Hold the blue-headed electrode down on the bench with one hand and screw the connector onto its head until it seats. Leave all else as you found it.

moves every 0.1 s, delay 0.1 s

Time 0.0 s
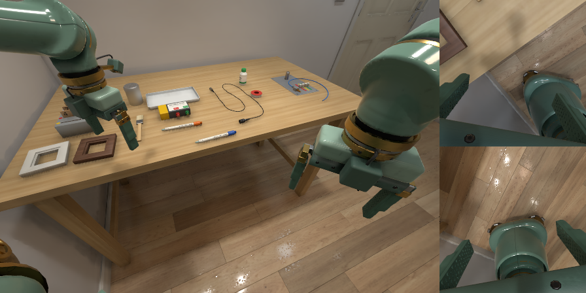C543 R547568290500600501589500454110e605518246 L437568328500600499589500454110e383499282

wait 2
L499499500500500499500
L497500501500499498500
R500499499 L495501502500498497500e492511497
L493501503499498496500e489516497
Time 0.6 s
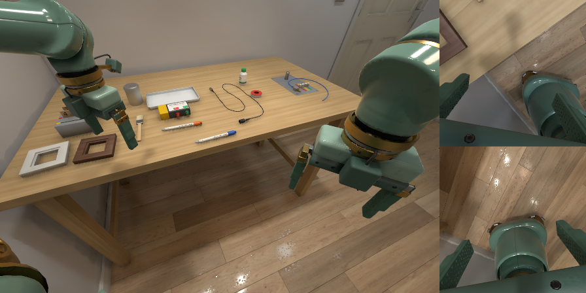C543 R547568290500600501589500454110e605518246 L436568329502600499589498454110e382500282

L493502503499498494500e488519496
L494504503498498493500e488523498
L495506504498499492500e488527499
L497508505498500491500e489531501
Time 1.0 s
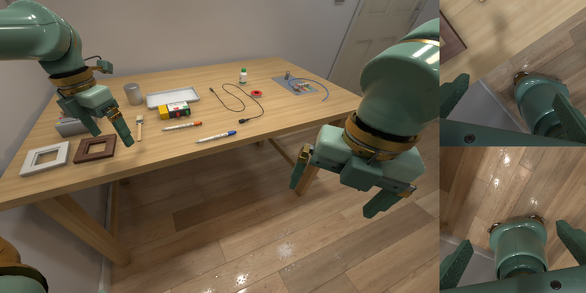C543 R547568290500600501589500454110e605518246 L434569331512599497590488457110e377508281

L501509506498501491500e492534505
L506510506497503491500e496535510
L512511507497505491500e499535513
L517510508497508492500e504534519
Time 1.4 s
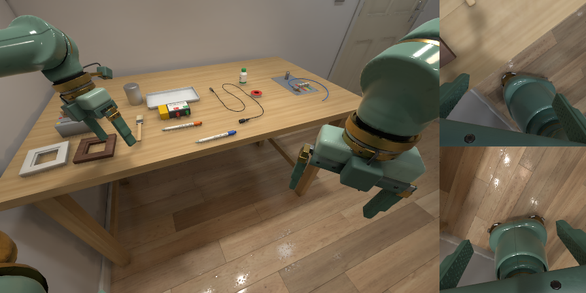C543 R547568290500600501589500454110e605518246 L435573333525597493586474455110e374522282

L522508509498510493500e508531524
L527506509499512494500e514527527
L531503510500514496500e518523530
L532499510501515498500e523514532
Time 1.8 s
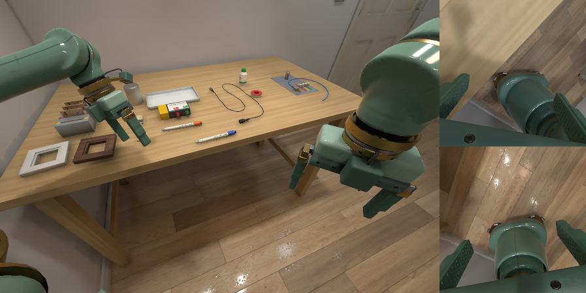C543 R547568290500600501589500454110e605518246 L446577337533593485574465443110e377536292

L533494511503516500500e526505532
L532491511504516502500e527498530
L530488510505515504500e527491527
L527484510506515505500e527485524
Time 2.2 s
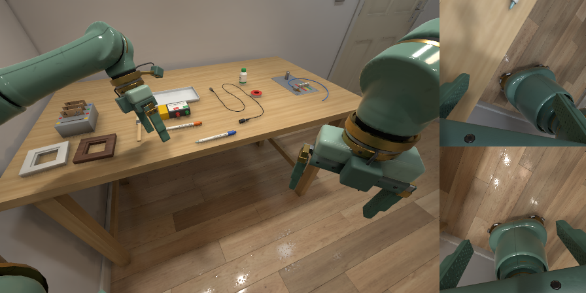C543 R547568290500600501589500454110e605518246 L459574342528594481559468426110e388539305

L523481510507514506500e527481521
L519480510508512508500e527479518
L516480509509510508500e523477513
L512480508508508508500e520476509
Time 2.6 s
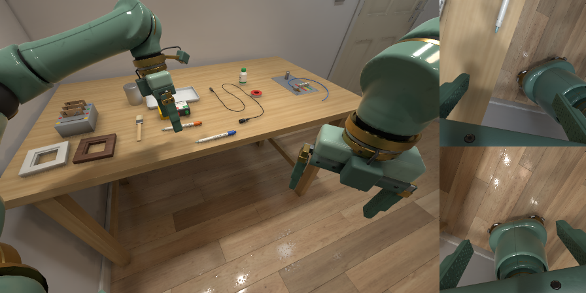C543 R547568290500600501589500454110e605518246 L469567347514598487545482413110e400531315

L509481508507507507500e517477506
L506482507507506506500e514481504
L504485506506504506500e511483502
L503488504504503504500e510487502
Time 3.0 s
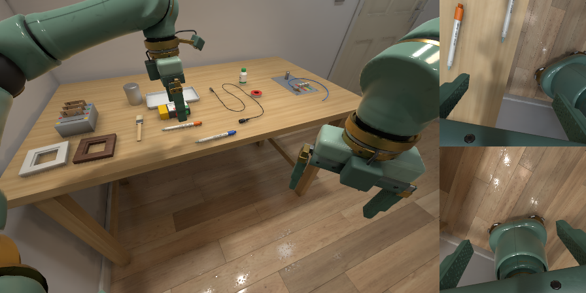C543 R547568290500600500589500454110e605518246 L472559350504600497538496407110e408522318

L501492502503502503500e504492500
hold
hold
hold
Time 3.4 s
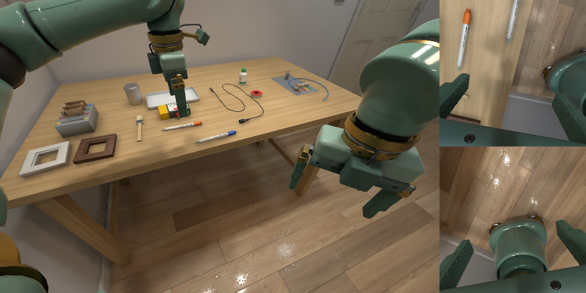C543 R547568290500600501589500454110e605518246 L473557351500600500536500407110e410518318

hold
hold
L500499499
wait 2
L500499499
R500502500 L500502499
R500509500e501503502 L501508500e500508502
R500517500e503508504 L501516501499500500500e500516505
R500523501499500501500e505516506 L500524501e499524506
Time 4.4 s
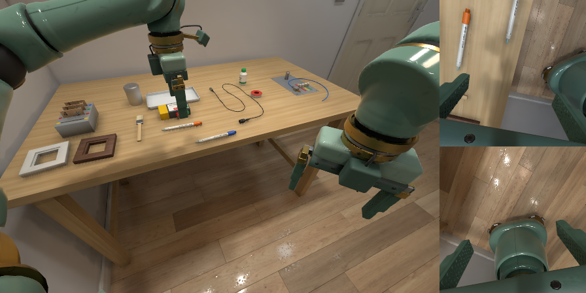C543 R547569290500600501589500454110e605518246 L473557351500600500536500407110e410518318

R500526501e505519507 L500527501e498526506
R500526500e505520508 L500527500e498526506
R500524499e505521508 L500525499e498525506
R500521500e505520508 L500522499e498524506
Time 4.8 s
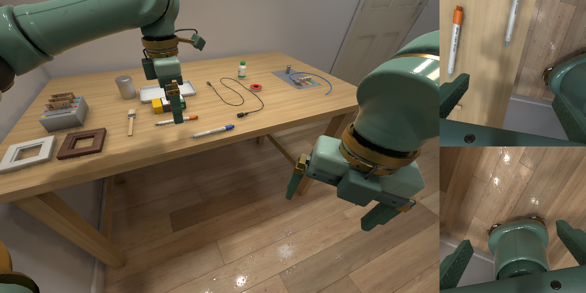C543 R544570285499600500589501454110e604515244 L470558346500600499536499407110e407519316

R499520500e505520508 L500520499e499523506
R499520499e504519508 L499520499e499523506
R500518499e504517507 L499518499e499521505
R500517499e504517507 L500517499e499520505
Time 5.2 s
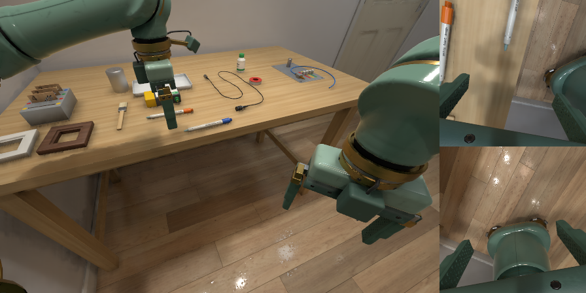C543 R541569280499600500589501454110e604514242 L468558341500600499536499407110e403519313

R500517499e504516507 L500516498e499519505
R499514498e504515507 L499513498e499519504
R499507498501500499500e502509505 L499507498501500500500e499514503
L499500498
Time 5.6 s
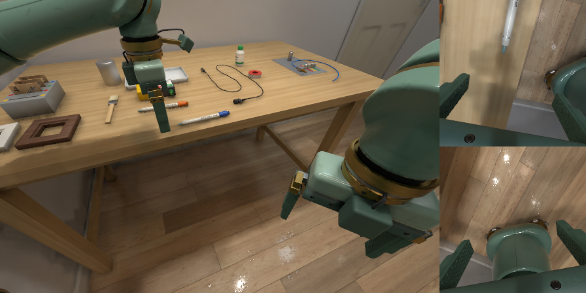C543 R539567275499600500589501454110e603512240 L465556336500600499536499407110e400518310

R499498498
hold
L500502501
hold
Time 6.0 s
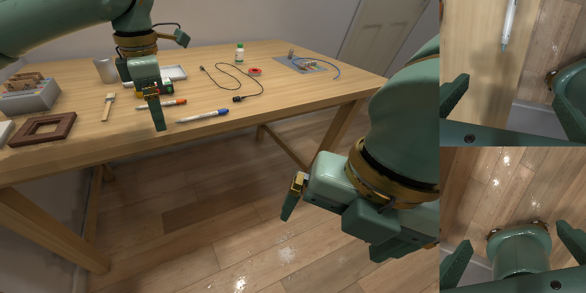C543 R538566274500600501589500454110e603511240 L464554335500600500536500407110e399518309

L503500501500500500495
L509500505
L520501512500500500487
L532502520
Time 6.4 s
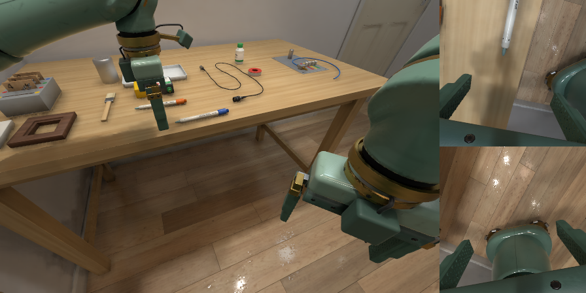C543 R538566274500600501589500454110e603511240 L466554336500600500536500407105e401518310

L541503526500500500486
L545503529
L546504529500500499487
L545504528
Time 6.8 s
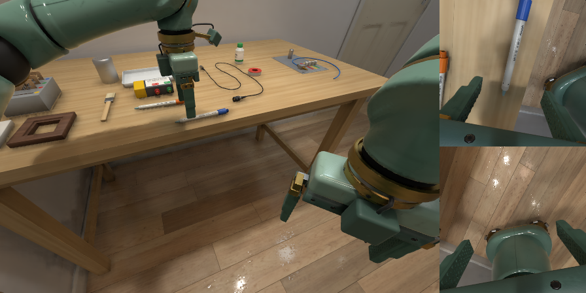C543 R538566274500600501589500454110e603511240 L482556346499600499536499407078e417516318

L539503524501500500495
L528501518
L516500510
L507500504
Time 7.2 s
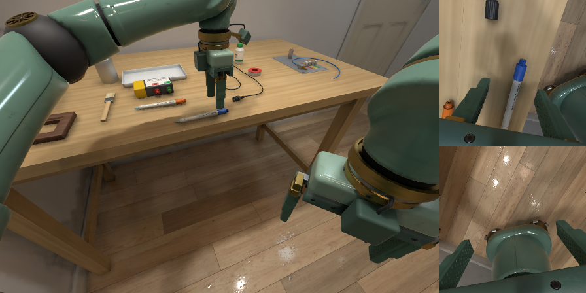C543 R538566274500600501589500454110e603511240 L498557356499600498536499407060e437516321

hold
hold
hold
L501504497500500499483
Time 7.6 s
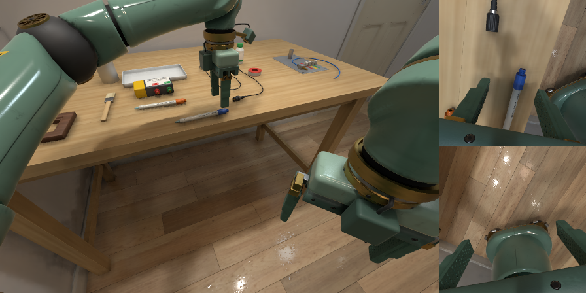C543 R538566274500600501589500454110e603511240 L500557357499600499536500407060e439517322

L503510494500500499474
L503515494
L502516495
L501514497
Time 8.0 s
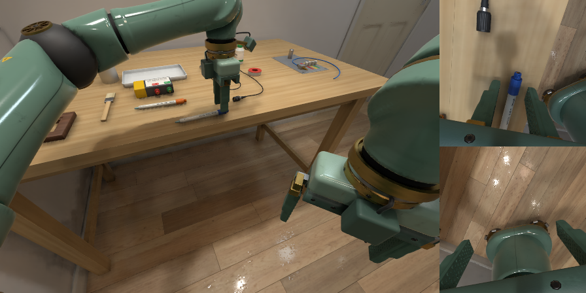C543 R538566274500600501589500454110e603511240 L501562356500600499536499407034e438519322

L500509499
L499504500
L499501499
hold
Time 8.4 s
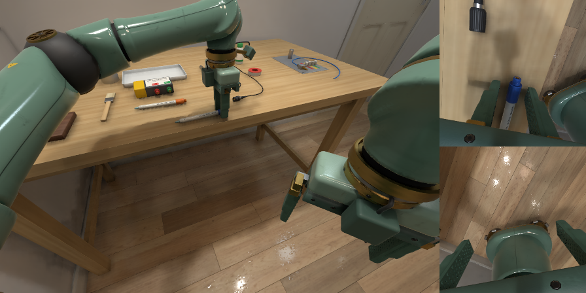C543 R538566274500600501589500454110e603511240 L501566355500600499536499407034e437522322

L500499499500500500466
hold
hold
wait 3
R495499505502500504496 L500497499500499500500
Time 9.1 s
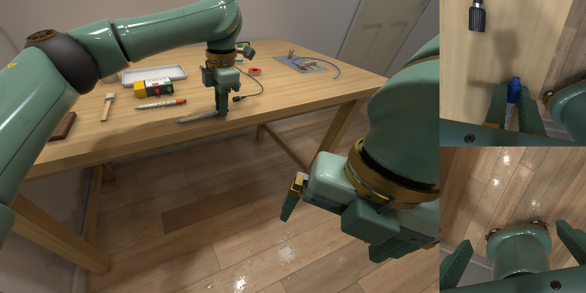C543 R538566274500600501589500454110e603511240 L501566355500600499536499407015e437522323

R488498512505501508487 L499495499500498500500
R480498522509502514500 L497494499500494501500
R472496531513502519489 L495495499500489501500
R468495536515503523500 L493497499500484500500
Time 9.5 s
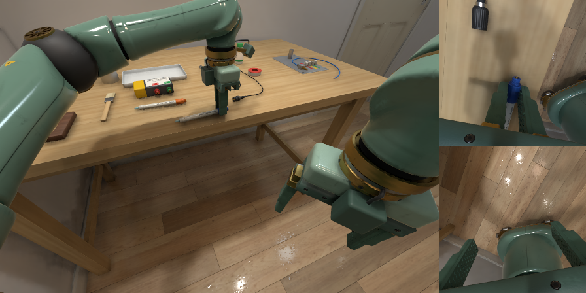C543 R533566279489599507588513454097e604515241 L501565355500600499540499408015e437520322

R466494538516503524490 L492498499500481500500
R465494539516503525500 L491499498500480500500
R465493539516503525489 L491499498500481500500
R466492539516503525500 L492500498500482500500
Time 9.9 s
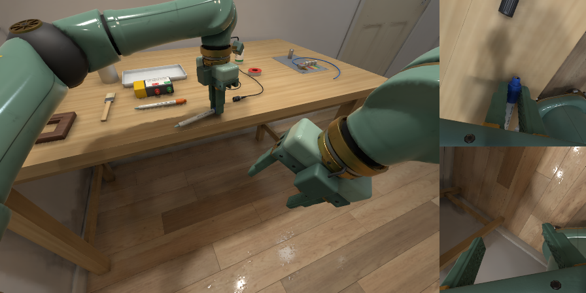C543 R519563295457586528575551458076e605529244 L497564355500600500562500422015e434518322

R466491538517503526490 L493500498500483500500
R467491537517503525500 L494501499500487500500
R468492536516503524493 L496503499500491500500
R471495531513502519500 L498504499
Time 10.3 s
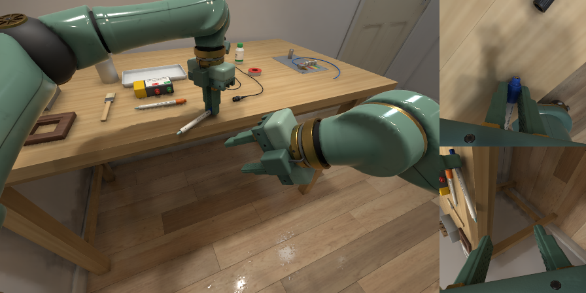C543 R505560311433557547549582470055e601548247 L494564354500600500579500439015e430517321

R474498526509502514496 L499503499
R477502520505501508500
R479505515503501503497
R481507513
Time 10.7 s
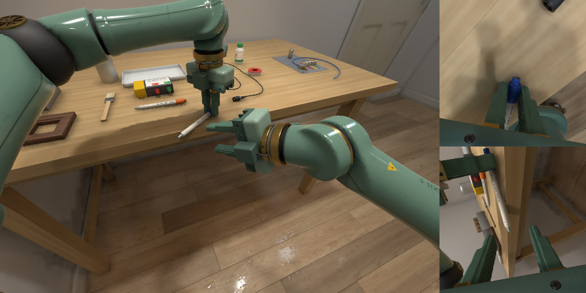C543 R494559323424535554530594481044e591560250 L494566354500600500581500442015e430517321

R483507511
R487505508
R491503505
hold
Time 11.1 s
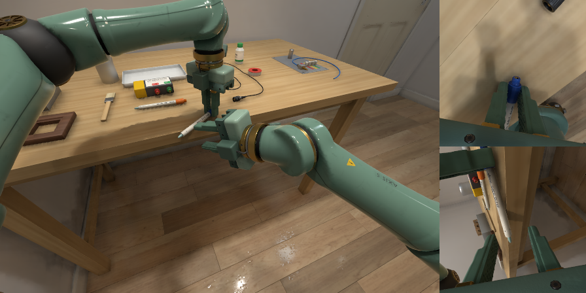C543 R487562328424534555529594482041e584562254 L494566354500600500581500442015e430517321

hold
R500499500
hold
R499499500500500500495
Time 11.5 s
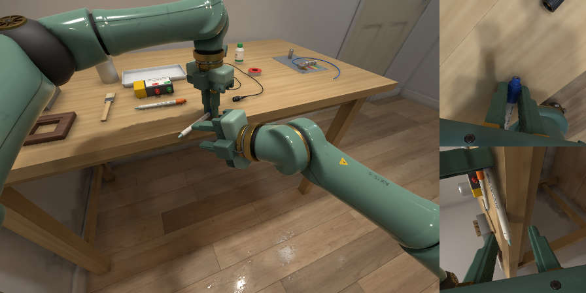C543 R486563329424534555529594482041e583562255 L494566354500600500581500442015e430517321

R496498501
R492498503500500500492
R488498506
R486498508
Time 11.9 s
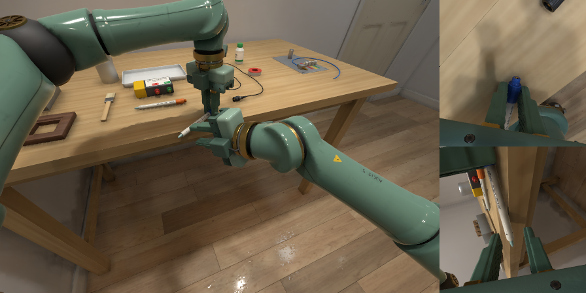C543 R484562330424534555529594481030e582562256 L494566354500600500581500442015e430517321

R487499507501500500500
R490501505501500500496
R494502504
R495501503
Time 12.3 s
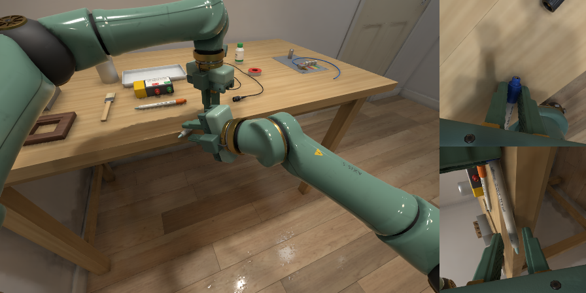C543 R479562333424534555529594482026e576561258 L494566354500600500581500442015e430517321

hold
hold
R500500499500500500474
R500500499
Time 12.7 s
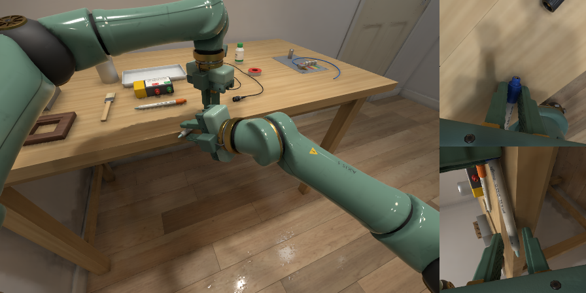C543 R478563334424534555529594482013e575561259 L494566354500600500581500442015e430517321

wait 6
R500499499
hold
hold
L500499499500500500513
hold
hold
